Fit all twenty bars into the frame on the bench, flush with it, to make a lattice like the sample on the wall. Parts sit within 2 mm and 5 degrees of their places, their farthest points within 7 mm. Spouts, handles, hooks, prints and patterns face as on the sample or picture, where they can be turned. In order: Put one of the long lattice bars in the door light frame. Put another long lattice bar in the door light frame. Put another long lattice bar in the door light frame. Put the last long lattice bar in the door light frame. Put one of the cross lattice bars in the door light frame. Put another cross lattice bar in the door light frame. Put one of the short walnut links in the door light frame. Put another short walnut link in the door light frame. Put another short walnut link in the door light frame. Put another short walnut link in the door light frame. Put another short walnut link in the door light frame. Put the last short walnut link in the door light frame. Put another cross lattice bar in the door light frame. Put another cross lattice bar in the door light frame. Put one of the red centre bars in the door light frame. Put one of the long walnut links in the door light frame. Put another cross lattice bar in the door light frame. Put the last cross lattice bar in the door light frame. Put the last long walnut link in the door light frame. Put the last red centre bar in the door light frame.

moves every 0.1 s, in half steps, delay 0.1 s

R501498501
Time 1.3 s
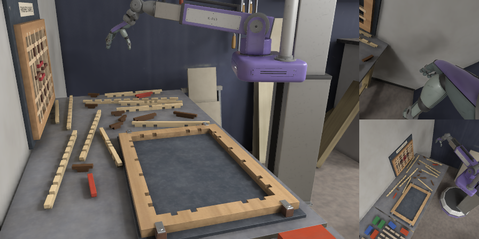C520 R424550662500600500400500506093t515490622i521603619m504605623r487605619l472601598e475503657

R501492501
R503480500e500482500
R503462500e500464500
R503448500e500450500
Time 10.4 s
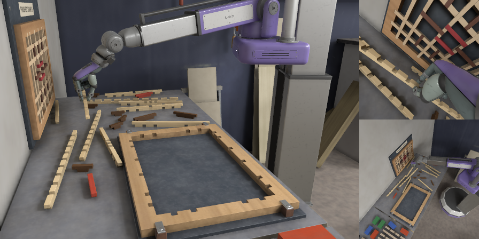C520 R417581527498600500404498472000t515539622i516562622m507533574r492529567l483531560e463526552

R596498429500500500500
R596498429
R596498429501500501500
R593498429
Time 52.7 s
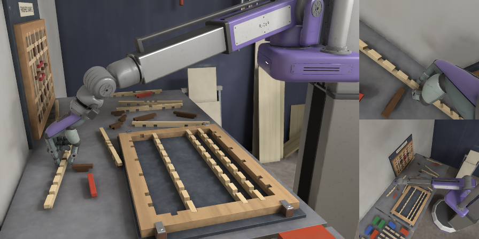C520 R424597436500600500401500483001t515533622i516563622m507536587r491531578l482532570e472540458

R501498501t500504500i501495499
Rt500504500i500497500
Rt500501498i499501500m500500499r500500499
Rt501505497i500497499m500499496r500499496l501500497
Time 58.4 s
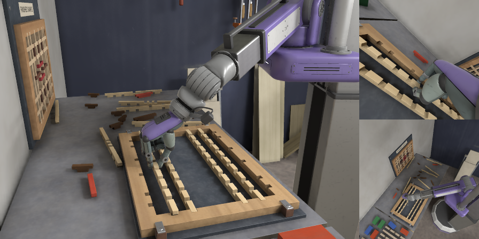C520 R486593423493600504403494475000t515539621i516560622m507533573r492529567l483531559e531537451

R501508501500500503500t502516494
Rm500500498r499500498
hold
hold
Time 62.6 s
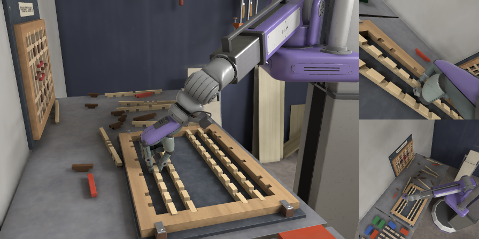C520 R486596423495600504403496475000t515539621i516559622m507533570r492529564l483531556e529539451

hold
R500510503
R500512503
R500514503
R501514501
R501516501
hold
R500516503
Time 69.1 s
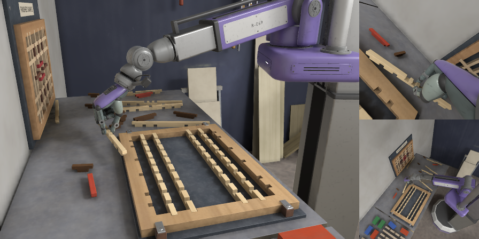C520 R451585464500600500411500453000t515540621i516563622m507533577r492529568l483531560e496529491

R559492460497460500500
R560496459497460500500
R559498460499460499500
R559500460499460499500
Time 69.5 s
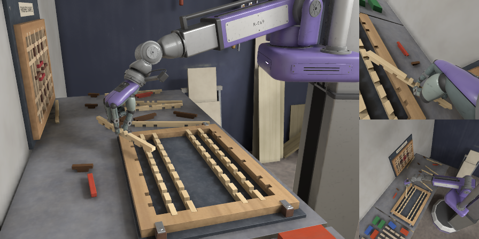C520 R462583456500600499427499432000t515540621i516563622m507533577r492529568l483531560e502527490

R561500461499460499500
R562500460496462499500
R562500460496460499500
R559500460497460497500
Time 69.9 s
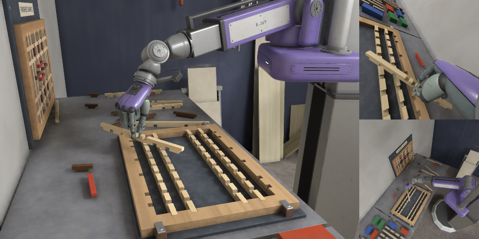C520 R474582447500600498447498415000t515540621i516563622m507533577r492529568l483531560e506527486

R559500460499460499500
R559500460499460499500t501506498m500500498
R559500460497462497500
R560498459497460497500
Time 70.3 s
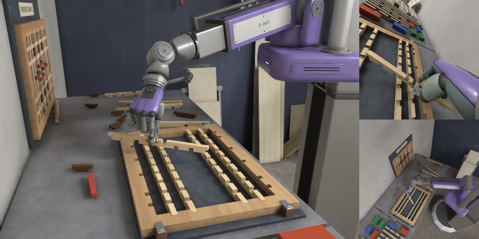C520 R485583439501600497472498404000t515540621i516563622m507533576r492529568l483531560e509528482

R559500460499460499500
R559500460499460499500
R559502460497462497500
R555506461499464496500
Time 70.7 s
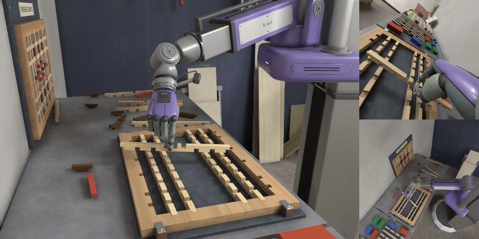C520 R497583430503600497499497400000t516540621i516563622m507533575r492529568l483531560e512528475

R549510467500468497500
R535516476499476499500
R520526489499486499500
R507526496
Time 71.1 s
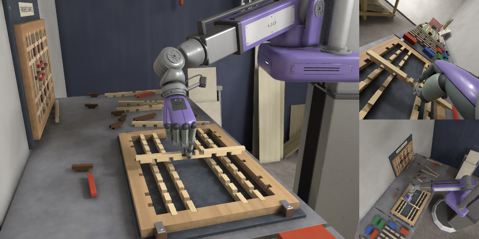C520 R507585423504600497521496402000t515540621i516563622m507533575r492529568l483531560e514530467

R501514501
hold
R500498503
hold
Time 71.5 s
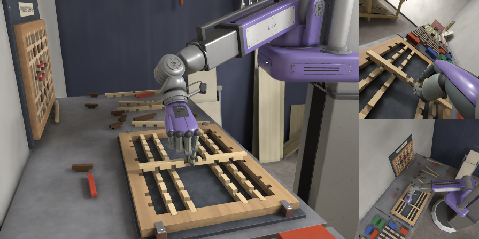C520 R508588423505600497523496403000t516540621i516563622m507533575r492529568l483531560e513533466

hold
R500504503497500500500
R501510504496500499500
R501512504496500499500
R501510501
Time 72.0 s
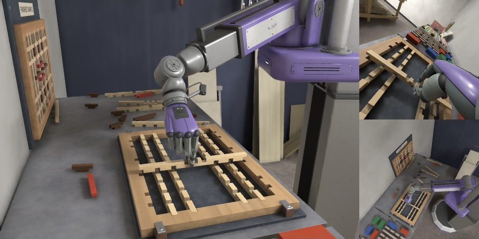C520 R508590423506600496523494403000t516540621i516563622m507533575r492529568l483531560e513535467

R501508501
R501508501
hold
hold
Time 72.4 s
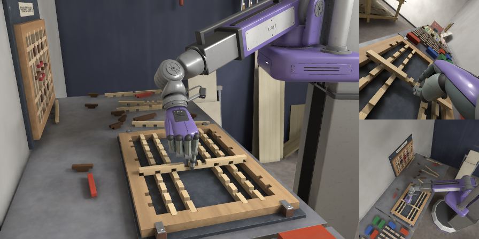C520 R508592423506600495523493403000t515540621i516563622m507533575r492529568l483531560e513536467

hold
R500504503t503516494i502484496m500500501r500501499l501500502
R500508503497500500500t505529484i505469488
R500512503t507539473i509458478m500500499r500500497l501500500
R500512503496500499500i509458478m500499497r500500496l501500498
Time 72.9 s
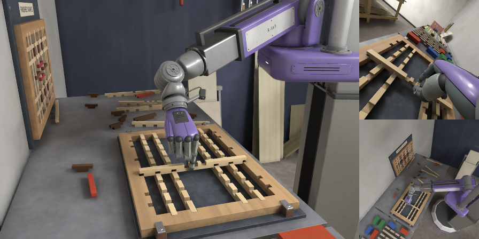C520 R508592423506600495523493403000t516541621i516563622m507533575r492529568l483531561e513537468

R501514501t507539473i509457477m500499496
R500514503r500500496l500500498
R500514503499500499500m500500497
R500518503
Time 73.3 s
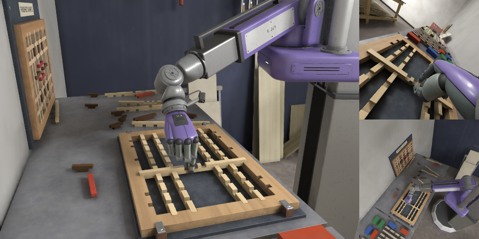C520 R508594423506599492523491403000t516543621i516562622m507533572r492529566l483530558e513539468

R500516503
R500516503
hold
hold
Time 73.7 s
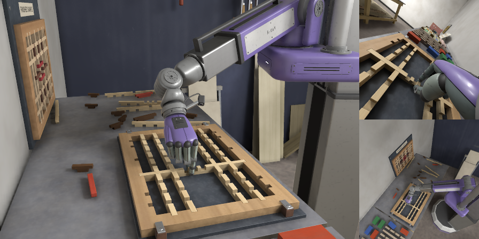C520 R507596423507599491523490403000t516543621i516563622m507533571r492529564l483530557e512541469

R501504501t505529482i506466485
R501500501t502511495i502488497
R500498503t500499500i500501500r500500501
R500496503r500500501
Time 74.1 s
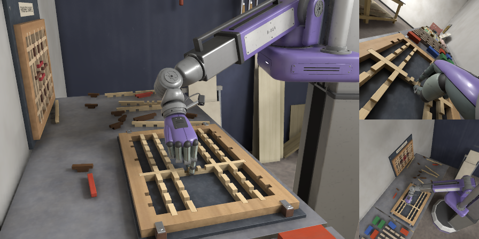C520 R507596423507599492523490403000t516543621i516564622m507533570r492529564l483530557e512541469

Rt500499500i499500500r500500499
R501494501i499500500r500500499
R501476501t500498499i500502500
R499456507
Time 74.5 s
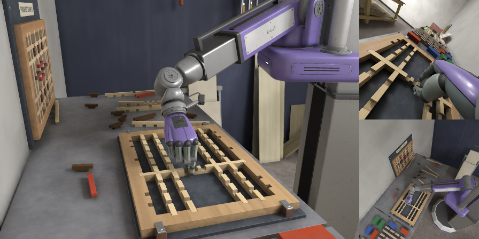C520 R508595423507599492523490403000t515540621i515566623m507533570r493529565l483530557e512541469

R493450533i500501500
R486458565501502501500t500494501i500501500m500500505r499500503l500501504
R481472593501504501500t500491502i500502500m500501506r499501507l500500505
R477484606501504501500t500491501i500501500m500502511r499501505l500501509
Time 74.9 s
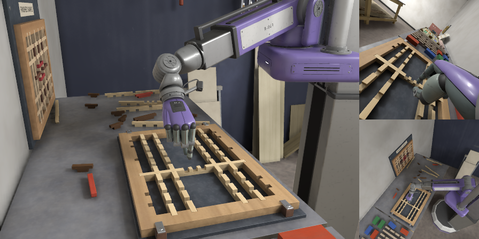C520 R506587431506599492522491403000t515537621i515567623m507533573r492529567l483531559e512534474

R474494612501504501500t500495501m500501505r500500503l500501508
R474498612503504503500t500497500i500498500m500500507r500501503l500501505
R475498613503506503500m500501505r500501503l500502504
R474500615i500498500r499501503l500501502
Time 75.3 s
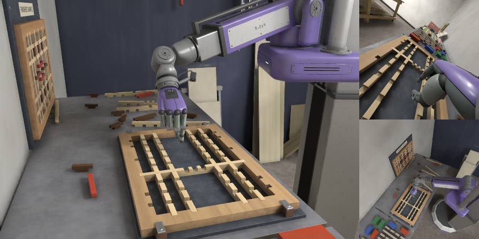C520 R501586453505600492519491402006t515529622i515568623m507534582r492530573l482531567e511531492

R474500615503504500500m500502504r499501503l500501502
R473500613504504501500
R475500613504504501500r500500502l501500502
R475500613504504501500
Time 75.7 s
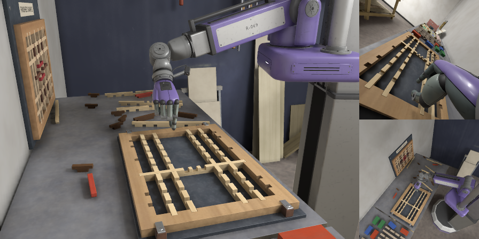C520 R496585476504600493516493402007t515529622i515566623m507536587r491532577l481532569e509531511

R474500615504506501500
R474500615
R474500615504504501500
R474500615504504501500
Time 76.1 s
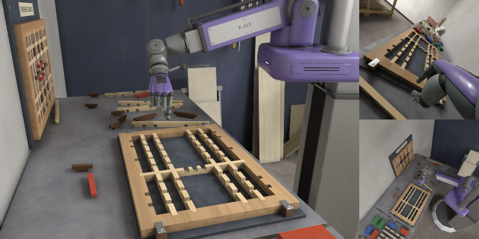C520 R492586495503600494513494401007t515529622i515566623m507536587r491531578l482532570e507530529

R474500615504506501500
R475500613
R474500615503504500500
R471500615504504501500
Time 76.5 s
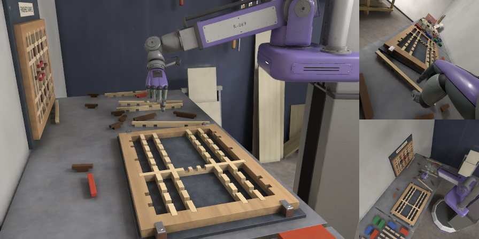C520 R486586520502600496510495401007t515529622i515566623m507536587r491531578l482532570e503530546

R473500613504506501500
R474500615504504501500
R473500613504504501500
R473502616504504501500
